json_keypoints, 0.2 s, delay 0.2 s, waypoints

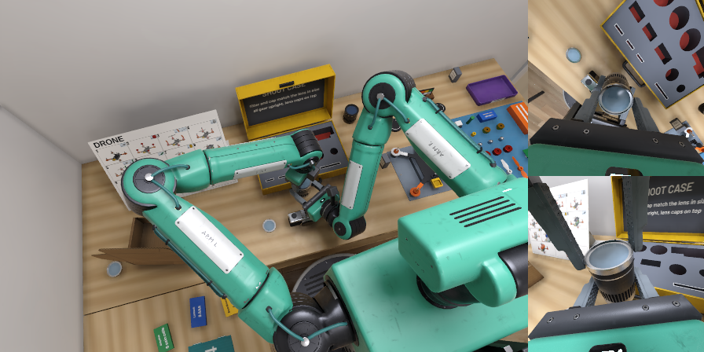R 442 80 134, 89 32 -34, 34 -94 1, 58. L 438 79 197, 1 -1 -100, 54 -84 2, 58. Base. Camera 98 258 1097, 40 -8 -91, -35 -93 -8
{"right": {"points": [335.9, 41.2, 174.7, 428.9, 116.4, 134.1, 455.7, 42.7, 134.8]}, "left": {"points": [437.0, 80.3, 316.5, 459.4, 46.0, 197.2, 417.5, 111.9, 195.9]}, "base": [0.0, 0.0, 0.000]}

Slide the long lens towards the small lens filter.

{"right": {"points": [336.2, 40.9, 177.3, 430.2, 111.6, 135.8, 453.7, 47.4, 135.7]}, "left": {"points": [438.0, 81.0, 317.0, 438.5, 44.9, 197.5, 438.6, 113.2, 196.4]}}
